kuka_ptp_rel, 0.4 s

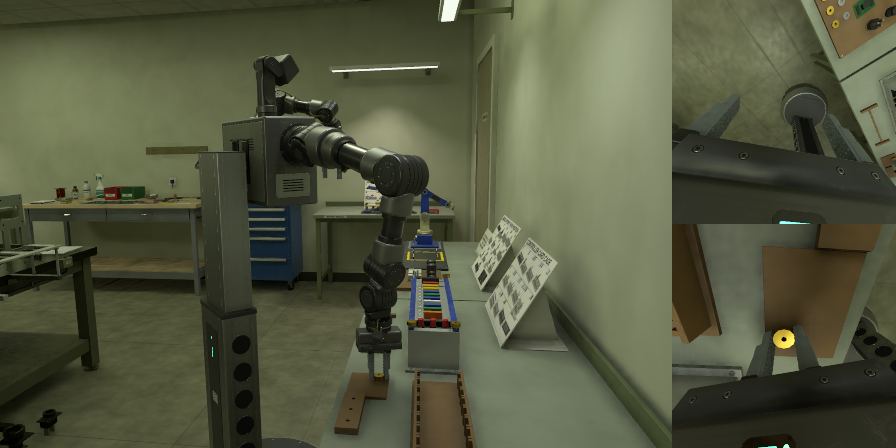R joints 29 82 -124 101 4 -18 29, 73 -566 23, 0 0 -100, -90 43 0, 26. L joints 131 40 -130 101 -73 28 144, 520 362 478, 0 0 -100, 0 -100 0, 110. Torso joints 927. Base. Camera -685 -1577 605, 53 84 -15, 84 -54 -2

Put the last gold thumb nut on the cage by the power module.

R: PTP_REL {A1 0.93, A2 2.67, A3 0.59, A4 2.87, A5 -1.41, A6 -0.54, A7 -1.10}
R: GRIP(0.2)
L: PTP_REL {A1 0.00, A2 0.08, A3 -0.02, A4 0.05, A5 0.02, A6 -0.05, A7 -0.02}
